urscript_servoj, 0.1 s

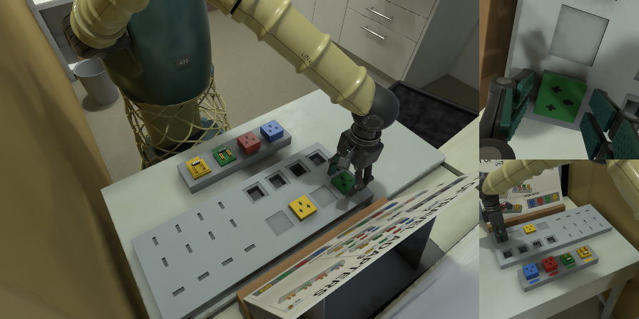R joints 129 -12 28 76 -17 -55 129, 817 144 62, 0 0 -100, -100 4 0, 64. Torso joints 443. Camera 1062 -315 705, -55 32 -77, 55 84 -4
servoj([2.2495, -0.2121, 0.4836, 1.3257, -0.3022, -0.9577, 2.2530])
rq_move(110)
set_torso([0.443])

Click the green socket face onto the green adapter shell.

servoj([2.2410, -0.2162, 0.4775, 1.3308, -0.3020, -0.9420, 2.2533])
